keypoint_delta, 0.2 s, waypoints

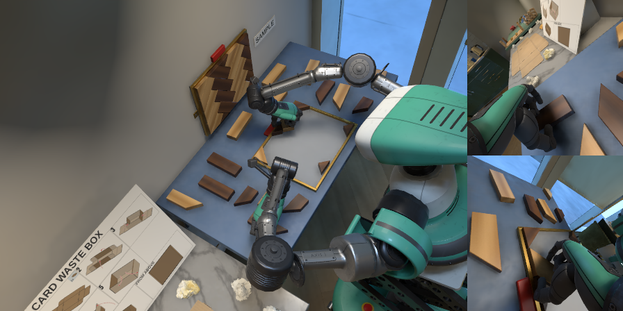R 28 1169 958, -1 100 0, 98 1 20, 22, tips 17 21 107, 17 72 108, 6 45 63, -10 43 56, -22 42 51. L -68 1170 563, 0 100 -1, 58 1 81, 29, tips 16 -16 107, 16 -78 107, 6 -44 74, -10 -40 66, -21 -39 60. Base. Camera 1990, -12 81 58, 99 14 0

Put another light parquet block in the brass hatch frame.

R500500500515500503485499497t501518493i503484493m500500500r500500500l501499501 L500507499t500500500i500500500m500500500r500500501l500501500 B500500500
